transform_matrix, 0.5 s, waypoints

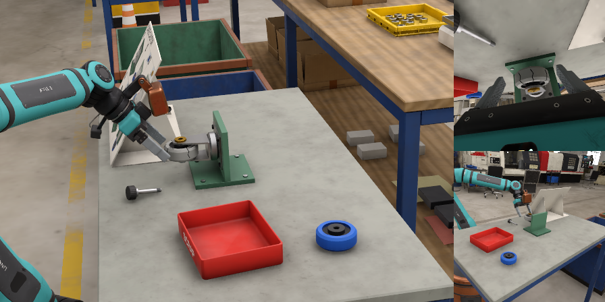R 372 182 86, 64 -8 -77, 12 99 0, 100. Camera 102 -1444 763, 23 89 -39, 96 -28 -6
matrix: -0.761 0.118 0.638 0.372 0.089 0.993 -0.077 0.182 -0.642 -0.002 -0.766 0.086; gripper: 0.100

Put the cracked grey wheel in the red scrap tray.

matrix: -0.761 0.119 0.638 0.415 0.089 0.993 -0.079 0.176 -0.643 -0.003 -0.766 0.074
